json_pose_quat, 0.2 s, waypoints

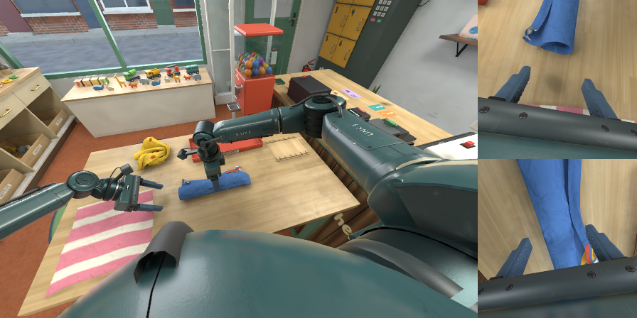R 464 -60 865, 0 0 -100, 100 -6 0, 85. L 467 148 842, -4 -71 -71, -100 5 0, 80. Base. Head -20 48. Camera 103 -27 1360, 63 -23 -74, -34 -94 0
{"right": {"position": [0.464, -0.060, 0.865], "rotation": [0.003, 0.728, 0.685, 0.000], "gripper": 0.085}, "left": {"position": [0.467, 0.148, 0.842], "rotation": [0.277, 0.635, -0.671, 0.263], "gripper": 0.080}, "base": [0.000, 0.000, 0.000], "head": [-0.350, 0.839]}

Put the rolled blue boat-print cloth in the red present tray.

{"right": {"position": [0.462, -0.060, 0.851], "gripper": 0.082}, "left": {"rotation": [0.277, 0.635, -0.671, 0.262]}}
